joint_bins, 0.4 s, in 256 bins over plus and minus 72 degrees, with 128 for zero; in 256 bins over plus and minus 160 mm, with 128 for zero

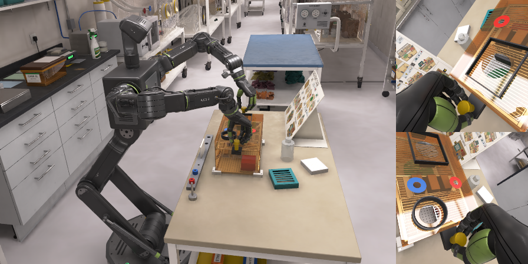R joints 114 49 -114 104 98 -55 13, 491 -179 1001, -14 -11 -98, 76 62 -18, 21, tips 15 30 124, 21 65 125, 4 66 125, -13 60 122, -28 63 109. L joints 116 46 -116 105 90 -57 36, 498 173 999, -17 7 -98, -90 39 18, 21, tips 17 -28 124, 21 -65 126, 4 -64 125, -12 -59 122, -28 -61 109. Torso joints 411. Base. Camera 608 -1460 1665, -19 88 -44, 98 18 -5

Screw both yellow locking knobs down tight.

138 117 117 137 103 110 226 15 128 129 127 128 126 127 128 128 128 128 128 128 128 128 128 113 129 145 110 164 119 27 16 127 132 130 128 126 128 127 127 129 128 128 128 128 128 128 128 128 128 128
